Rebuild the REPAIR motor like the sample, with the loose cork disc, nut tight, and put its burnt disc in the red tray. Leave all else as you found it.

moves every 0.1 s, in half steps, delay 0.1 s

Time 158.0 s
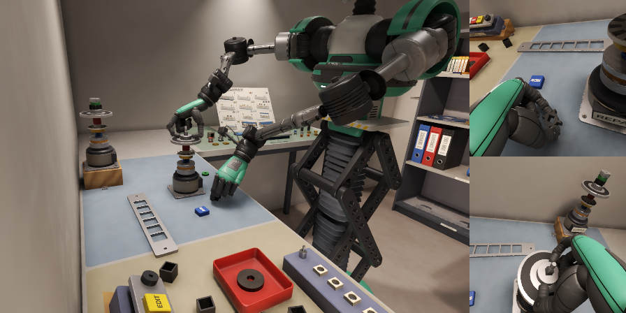C518 R462556465501594466400500497023t517520607i517572608m506545562r490543556l478542551e500485563 L489597452468594513537500593011t515473625i515437626m507456575r490460566l478461560e563514411

R500468516t499498499i499504499m500499506r500499504 Lt500489497i501510497m500500497r500500497l501500498
R508460539500502500500t499499500m500501507r500498507l501498506 Lt501485495i502515495l501500497
R518460563500504500500m500500506l500500504 L500498500t501486496i502513496m500500497r500500497
R528476586500508500500m500500505r500500504l500500502e544484576 L500490500t501485496i502514495m500500497r500500497l501500497
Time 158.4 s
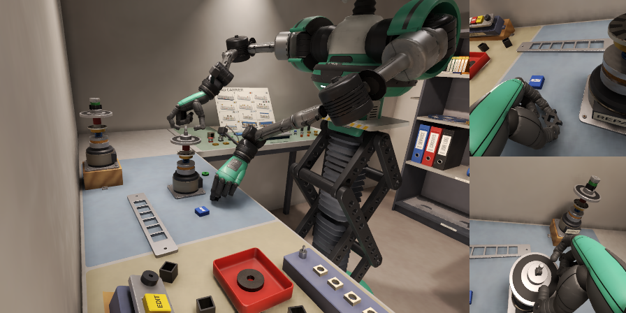C518 R464549472501594466400500498027t516518607i516576607m506544570r490541562l478540556e503482571 L489597452468594513537500593010t515472624i515438626m507456572r490460563l479461557e563514411

R535496599500510500500m500499504r500500502l500500502 L500476500t500490498i501509497m500500497r500500497
R538508604500512500500r500500502 L500452500t500494499i501506498m500500497r500500497l500500498
R538514604500512500500 L502432501m500500497r500500497l500500498
R535528599500512500500r500500502l501500501 L500406500m500500497r500499498l500499498
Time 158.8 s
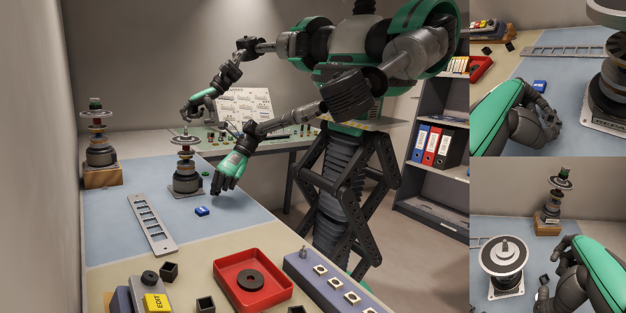C518 R471549493497594466400500506027t516518607i516576607m506543574r490541565l478540558e516481588 L489589452468594513537500593011t515472625i515438625m507456568r490460560l479461554e562510408

R534548588501512498500 L500390500t501492498i501507498m500500497r500499498
R524576563501512498500l500500501 L500380500t501490497i501509497m500500497l500499499
R514596533500510500500l500499501 L499380502t501488497i502510497r499499498l500499499
R505610512500510500500 L496378501t501488497i502512497m500499498l500499499e496452478
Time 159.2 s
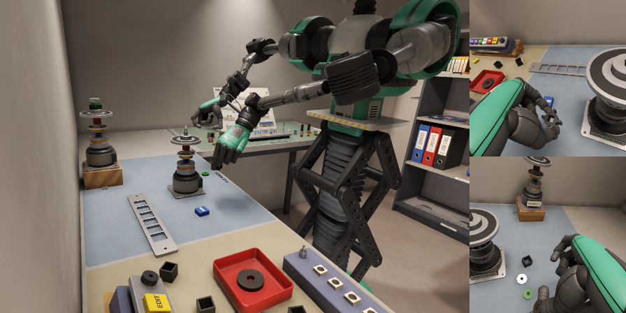C518 R476563506495594466401500514027t516518607i516576607m506543574r490541566l478539559e523483594 L490565452468594513537500593010t515472624i515438625m507456564r490459558l479460553e561500402

R501612498500508500500 L491380504t501486496i502513496l500499499
R499606496500508500500e450530449 L472390513i502514495r500499499l500499499
R500596494500508500500e455530451 L451406528
R499572498 L428438543t501488497i502512496r500499499
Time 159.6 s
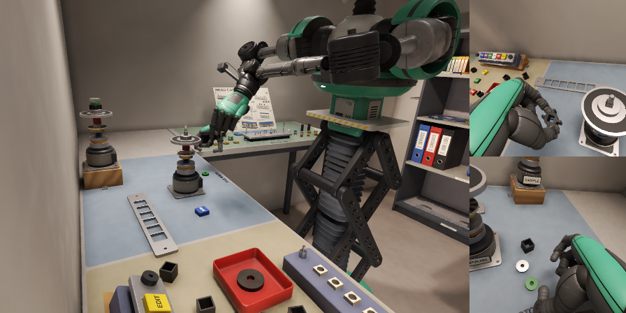C518 R476584506493594466402500519027t516518607i516576607m506543574r490541566l479539559e514489585 L484543455468594513537500593010t515472624i515438625m507455563r490458557l478458551e557491403

R501550498502504501500 L418470548t501493498i501507498r500499499
R500524500 L431490541500502500500r500499500
L453498529t501492498i501508498
R500498500500500500500 L476500512t500490498i501509498
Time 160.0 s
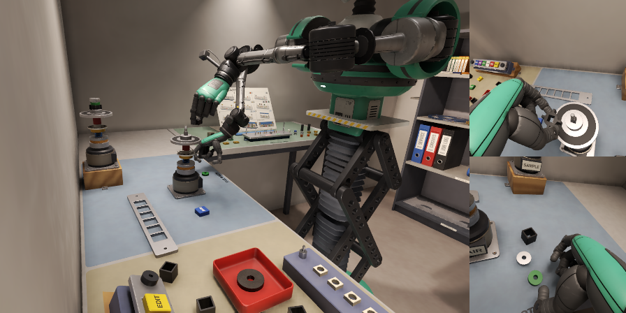C518 R475591506493594467402500521027t516518607i516576607m506543574r490541566l479539559e512493581 L471539463469594513538500593011t516472624i515438625m507455563r490457556l478458551e551488416

Lt501488497i502511497
Lt500493498i501507498
L500500500t500494499i501506498
R500500500 Lm499500501r500501501l500501501
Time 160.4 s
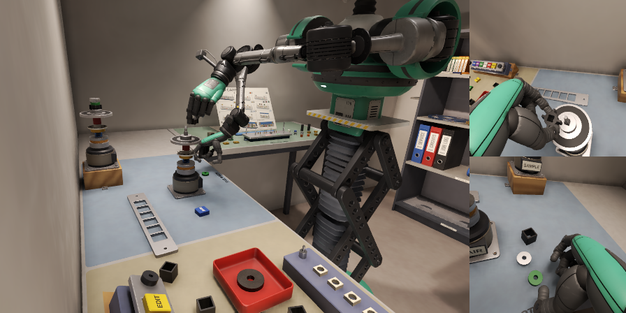C518 R476591505493594467402500521027t516518607i516576607m506543574r490541566l479539559e512493581 L469539463468594513538500593011t515472624i515438625m507455563r490457556l478458551e551488417

R501510498t500503500i500498500 L493500504
R498526491t500503499i500497499r500500499 L479500507m500501502
R498540485i500498500r500499500 L473504509500498500500
R496544482t500500499 L473512509
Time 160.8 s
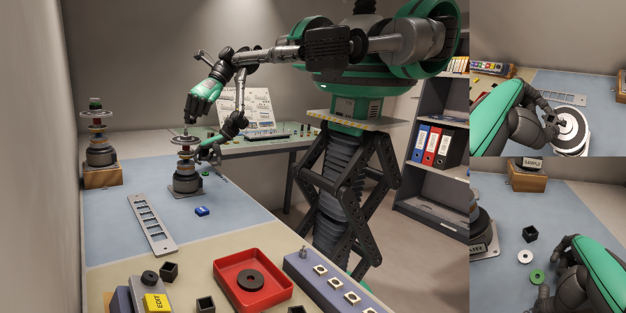C518 R475596504493594467402500521023t516521606i517574607m506543574r490540566l479539559e510495578 L466540464468594513537500593011t515472624i515437625m507456565r490458557l478459552e550488420

R498538485t500503500i500497500m500500499r500500499l500501499 L481518507
R499526489t500500501i500500501m500500501r500501500l501500500 L491520502
R500516494t500501500i500497499m499500500r500500499 L500520500
Ri500499500m500500501r500500501l500500501 L502520499
